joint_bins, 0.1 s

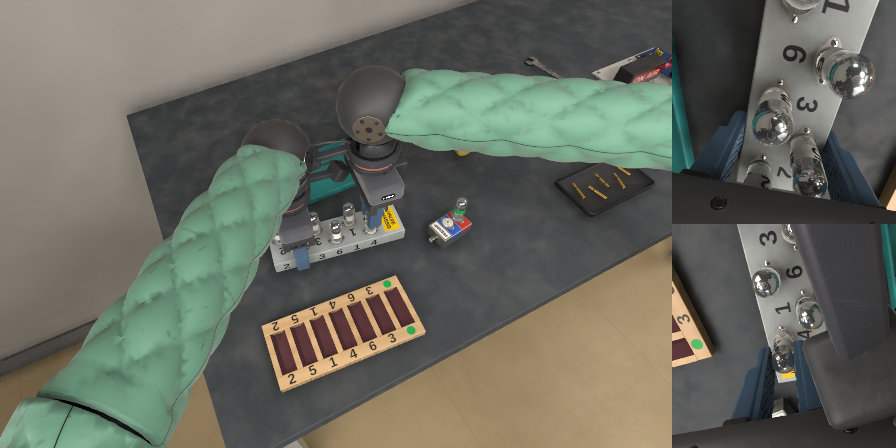R joints 90 -9 -90 54 90 -90 -29, 871 304 870, -1 -1 -100, 100 2 -1, 17. L joints 100 51 -111 83 98 -77 -60, 885 425 817, 0 0 -100, -100 1 0, 60. Torso joints 538. Camera 508 445 1396, 56 -13 -82, -29 -96 -5

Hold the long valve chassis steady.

127 128 128 128 127 129 130 22 128 128 128 128 128 128 128 125 128
